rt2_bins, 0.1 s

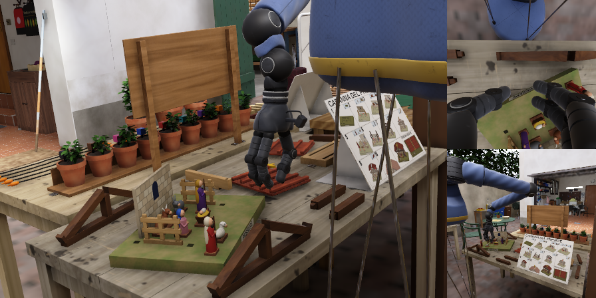R 435 -22 160, 1 13 -99, -3 99 13, 37, tips 0 -31 176, 15 29 178, -15 29 178. Base. Camera -355 817 554, 73 -64 -26, -67 -73 -9

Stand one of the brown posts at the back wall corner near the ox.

0 126 109 125 128 125 149 193 128 128 128 128 128 128 128 128 128 128 128 128
